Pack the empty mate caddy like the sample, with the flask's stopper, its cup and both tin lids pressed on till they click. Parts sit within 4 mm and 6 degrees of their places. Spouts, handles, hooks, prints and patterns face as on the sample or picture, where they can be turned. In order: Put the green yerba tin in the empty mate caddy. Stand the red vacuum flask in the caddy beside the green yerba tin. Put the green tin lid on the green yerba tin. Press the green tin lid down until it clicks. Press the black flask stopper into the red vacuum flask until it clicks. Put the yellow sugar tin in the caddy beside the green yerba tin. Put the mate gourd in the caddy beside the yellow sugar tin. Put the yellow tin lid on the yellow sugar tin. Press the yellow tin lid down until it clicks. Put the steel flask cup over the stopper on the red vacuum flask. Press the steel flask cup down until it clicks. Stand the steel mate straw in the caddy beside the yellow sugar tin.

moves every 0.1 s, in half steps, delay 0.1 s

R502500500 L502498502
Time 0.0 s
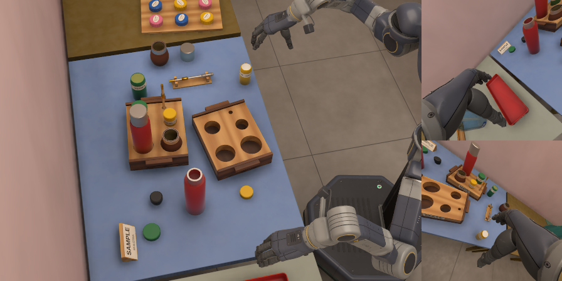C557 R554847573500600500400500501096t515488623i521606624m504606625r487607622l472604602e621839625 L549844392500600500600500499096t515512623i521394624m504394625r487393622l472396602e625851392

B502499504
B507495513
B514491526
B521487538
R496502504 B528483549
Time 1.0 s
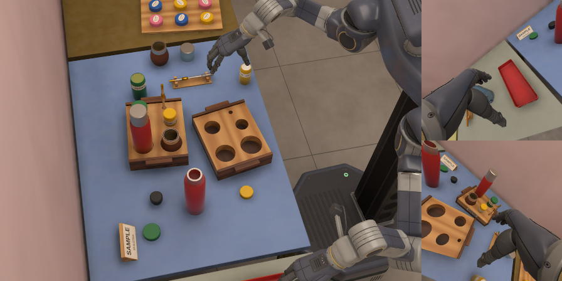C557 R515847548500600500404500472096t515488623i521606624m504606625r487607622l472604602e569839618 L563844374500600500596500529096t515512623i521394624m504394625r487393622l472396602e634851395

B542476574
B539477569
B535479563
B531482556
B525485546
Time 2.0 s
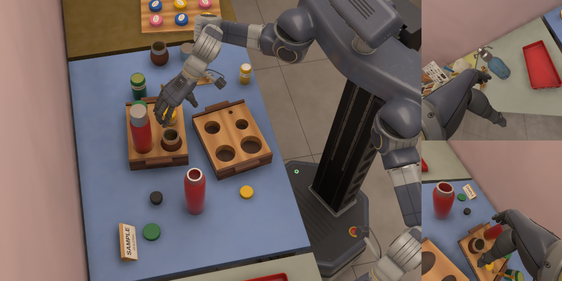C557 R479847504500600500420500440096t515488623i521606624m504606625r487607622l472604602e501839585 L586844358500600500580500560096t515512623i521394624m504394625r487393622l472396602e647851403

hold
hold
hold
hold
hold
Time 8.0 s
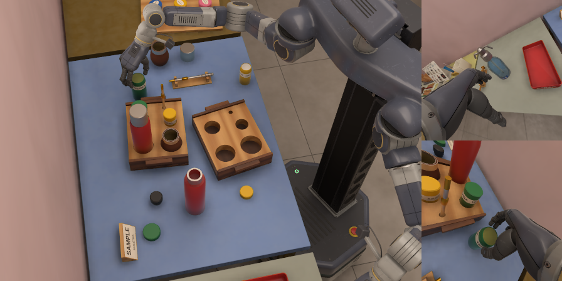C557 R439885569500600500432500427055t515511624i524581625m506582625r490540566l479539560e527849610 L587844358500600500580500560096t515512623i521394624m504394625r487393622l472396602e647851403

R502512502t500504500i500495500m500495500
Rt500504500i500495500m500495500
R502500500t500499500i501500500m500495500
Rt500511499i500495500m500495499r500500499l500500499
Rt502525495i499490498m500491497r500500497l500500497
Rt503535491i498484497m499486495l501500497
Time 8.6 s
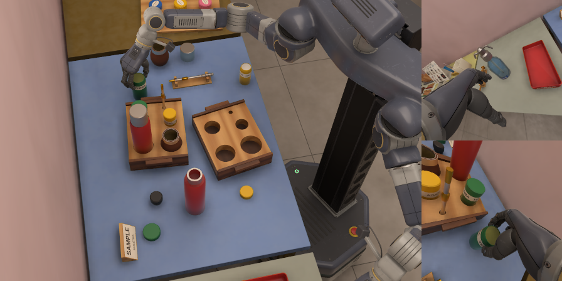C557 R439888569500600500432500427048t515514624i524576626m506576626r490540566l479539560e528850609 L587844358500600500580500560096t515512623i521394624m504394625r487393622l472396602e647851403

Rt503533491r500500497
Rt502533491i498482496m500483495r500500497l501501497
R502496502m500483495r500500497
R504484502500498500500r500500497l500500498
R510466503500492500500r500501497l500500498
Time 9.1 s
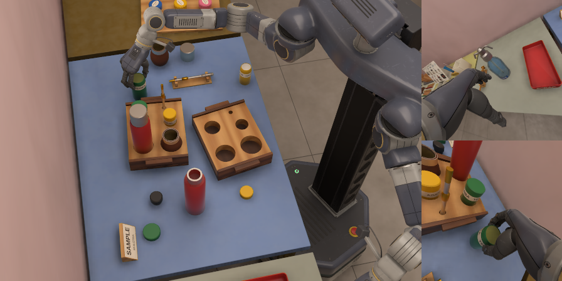C557 R439888569500600500432500427044t515517624i524576625m506576625r490540561l479540555e528850609 L587844358500600500580500560096t515512623i521394624m504394625r487393622l472396602e647851403

R533446506500478500500
R559432508500466500500r500501498l500501498
R580430500500456500500e520474525
R591434489500448500500r500501498l500501498e520476523
R594442473500442500500e511482513
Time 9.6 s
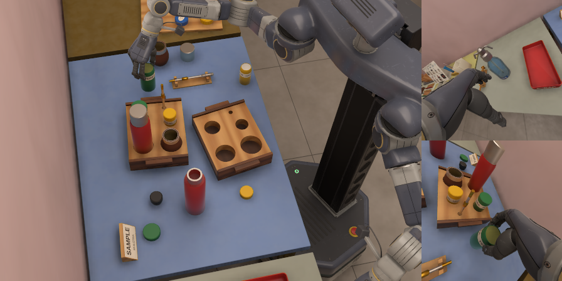C557 R450874569500600500451500413044t515516624i524576625m506576625r490541558l478541552e531846614 L587844358500600500580500560096t515512623i521394624m504394625r487393622l472396602e647851403

R593448459500440498500e500486506
R590456445500440498500t503534491r499501499l500501500e490488499
R585464434500438498500e479490491
R583476424500438498500e469492484
R580484418500440498500e462496479
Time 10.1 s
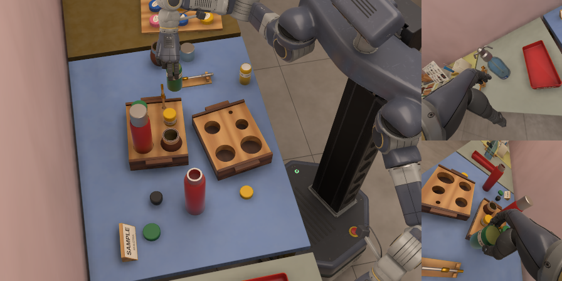C557 R475861557499600500505500400044t515516624i524576625m506576625r490542556l478542551e531842615 L587844358500600500580500560096t515512623i521394624m504394625r487393622l472396602e647851403

R578494416500442498500e458498473
R576504416500444498500e458482477
R574518418500446498500e458486473
R573530424498448498500e457504463
R560536443498456498500e467518464
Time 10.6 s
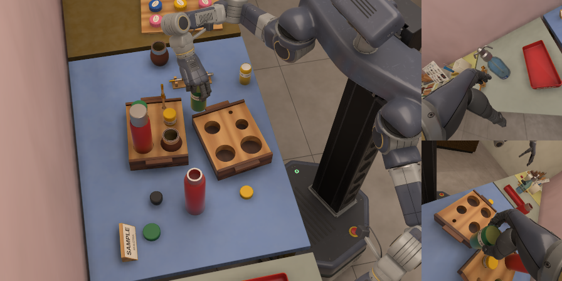C557 R495861535500600501556501417044t515516624i524576625m506576625r490542556l478542551e521839609 L587844358500600500580500560096t515512623i521394624m504394625r487393622l472396602e647851403

R542538465498466500500e480522471
R521534484500480500500e493518486
R508528497
R502514502
R502504502
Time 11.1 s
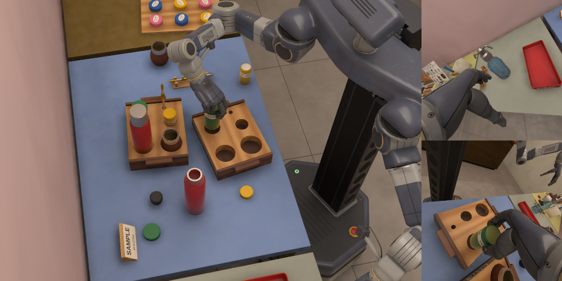C557 R505871526500600501576501435044t515516624i524576625m506576625r490542556l478542551e516844603 L587844358500600500580500560096t515512623i521394624m504394625r487393622l472396602e647851403

hold
hold
R500514502498500500500
R502530502
R502542502
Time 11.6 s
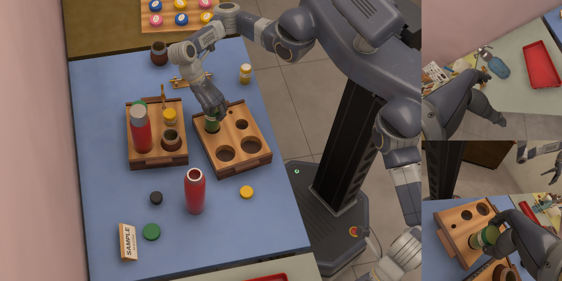C557 R505874526500600500576500435044t515516624i524576625m506576625r490542556l478542551e517845603 L587844358500600500580500560096t515512623i521394624m504394625r487393622l472396602e647851403

R502546502500498500500
R500542500e508516499
R500534500
R502520502
hold
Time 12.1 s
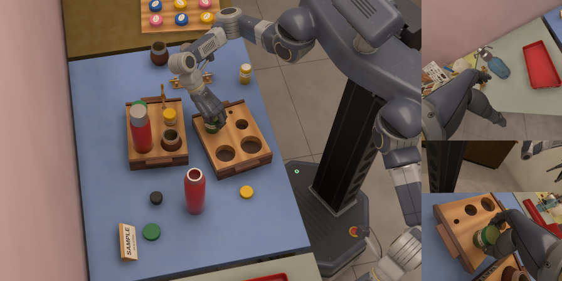C557 R505885526500600500576500435044t515516624i524576625m506576625r490542556l478542551e520851603 L587844358500600500580500560096t515512623i521394624m504394625r487393622l472396602e647851403

hold
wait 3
R500498502t502518497i499491499m500492498
R500496502t500501500i500499500m500499500
R502494502t500499500i500501500m500501500
R502492502t500498500i500503500m500503500
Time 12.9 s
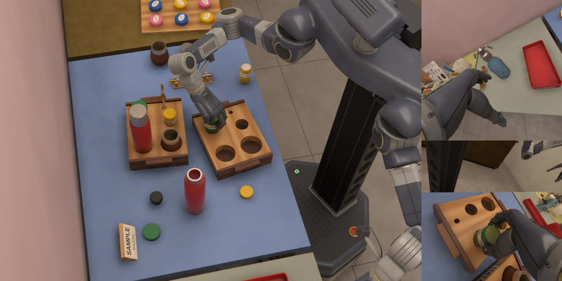C557 R505885526500600500576500435046t515515625i524576626m506576625r490542556l478542551e520851603 L587844358500600500580500560096t515512623i521394624m504394625r487393622l472396602e647851403

R502480502t500497500i500504500m500504500
R502470500t500493500i500508500m500508500r500499502l500499501
R502468498t500491500i500509500m500508500r501497503l501498505
R501466492t500494500i499506500r500499506l500499503
R498460474500502500500t500498500r500499504l501499505e471474486
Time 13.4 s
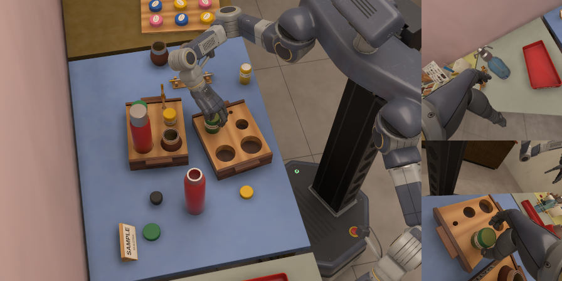C557 R505879525500600500576500435063t515508625i524585626m506585625r490541558l478541553e519849603 L587844358500600500580500560096t515512623i521394624m504394625r487393622l472396602e647851403

R498454452r500500503l501499504
R495446430500502500500t500501500r500500502
R492442414r500500502l500500502
R489444405498502500500r500500502e436454422
R485450403r500500502l500500501e444454420
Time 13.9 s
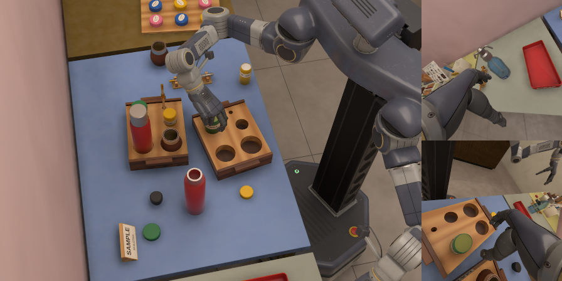C557 R503866510500600500575500434066t515506625i524587626m506587625r490540563l479539558e506841592 L587844358500600500580500560096t515512623i521394624m504394625r487393622l472396602e647851403

R483454403500502500500r500500502e452456413
R481460401500502500500e459460405
R476466397498502502500e469466402
R474470398498502502500e476464397
R472474398e487466401
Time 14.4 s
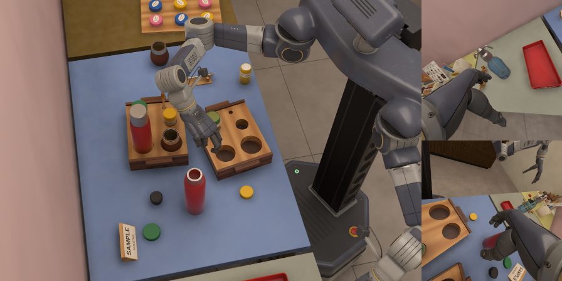C557 R498854483500600500574500433066t515506625i524587626m506587625r490540566l478539559e493829567 L587844358500600500580500560096t515512623i521394624m504394625r487393622l472396602e647851403

R473478404498502500500e495470402
R478484419e502476416
R484494441500502502500e505482435
R490504471
R495510492
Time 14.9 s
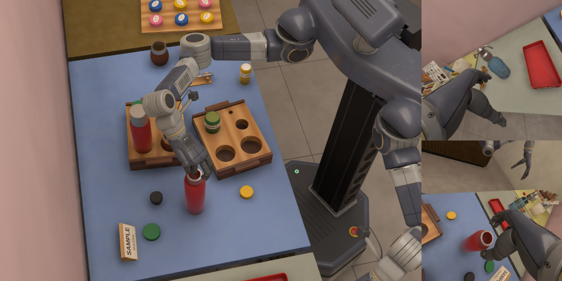C557 R492849458500600500573500432066t515506625i523587626m506587625r490540566l478539559e492821543 L587844357500600500580500560096t515512623i521394624m504394625r487393622l472396602e647851403

R498508502
hold
hold
hold
hold
hold
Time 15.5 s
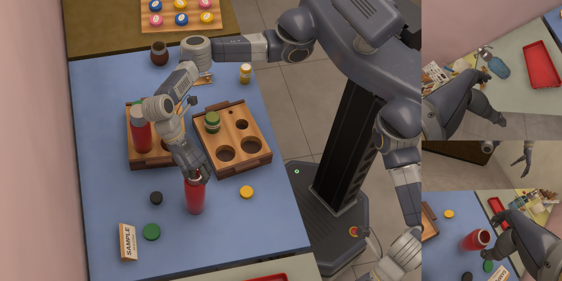C557 R491851457500600500573500432066t515506625i523587626m506587625r490540566l478539559e492821542 L587844358500600500580500560096t515512623i521394624m504394625r487393622l472396602e647851403

hold
R500500506
hold
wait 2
R502506502t500504500i500496500m500495500
R502516502
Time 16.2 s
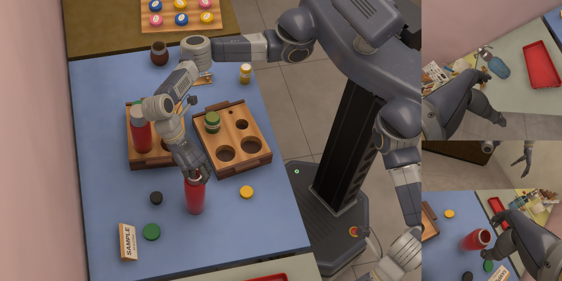C557 R491851457500600500573500432066t515506625i523587626m506587625r490540566l478539559e492821542 L587844358500600500580500560096t515512623i521394624m504394625r487393622l472396602e647851403

R502528504t500504500i500496500m500495500
R502534504t500504500i500496500m500495500
R502532504t500504500i500495500m500495500
R502522504t500504500i500495500m500495500
R502510504t500504500i500495500m500495500
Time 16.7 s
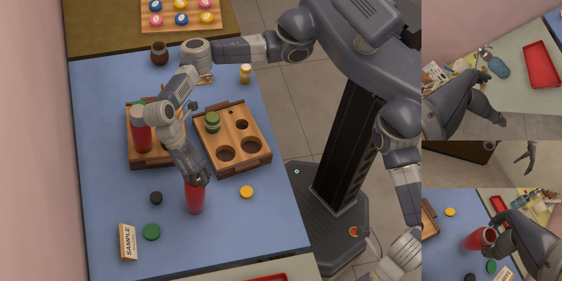C557 R491858457500600500573500432053t515512625i523581626m506579625r490540566l478539559e492826543 L587844358500600500580500560096t515512623i521394624m504394625r487393622l472396602e647851403

Rt500504500i500495500m500495500
R500498502t500504500i500495500m500495500
Rt500504500i500494500m501500500
Rt500505500i500494500
Rt500501500i500499500m500498500
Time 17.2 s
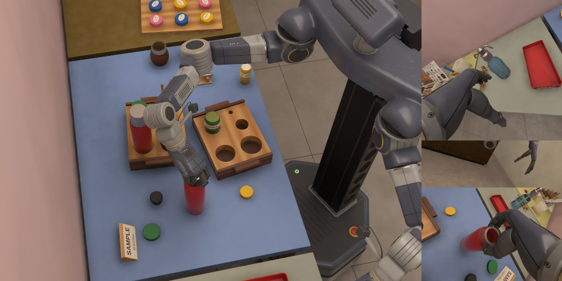C557 R491860457500600500573500432041t515517625i523573626m506573626r490540566l478539559e492827543 L587844358500600500580500560096t515512623i521394624m504394625r487393622l472396602e647851403

Rt501512498i499494498m500492498r500500499l501500499
Rt502525494i499487497m499487496r500500497l500500497
Rt503533489i498483495m499484494l501500497
Rt503532490r500500497
Rt503533489i498482495m500483494r500500497l501501498
